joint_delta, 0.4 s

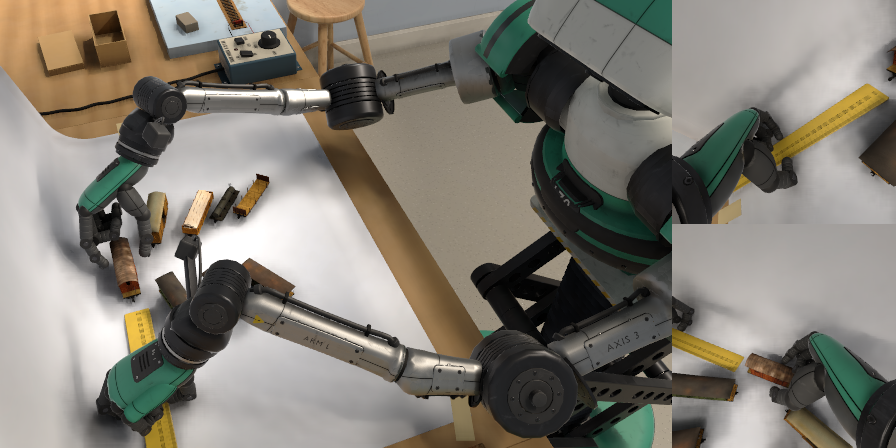R joints 77 26 -33 62 57 -71 23, 735 -175 33, -2 44 -90, 100 1 -1, 26, tips 15 19 124, 15 75 125, 6 43 74, -10 40 66, -22 39 60. L joints 82 5 -43 55 25 -78 31, 736 58 -1, 0 1 -100, -100 1 0, 18, tips 16 -24 107, 17 -68 108, 6 -45 64, -10 -42 57, -22 -41 52. Torso joints 164. Camera 669 494 723, -25 -65 -72, -94 35 1

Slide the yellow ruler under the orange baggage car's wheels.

R503497499493500501498489t500508500i500493500m500500499r500500499l500500500 L501498500492502501497485t500498498i501504499m500501500r500501501l501501501
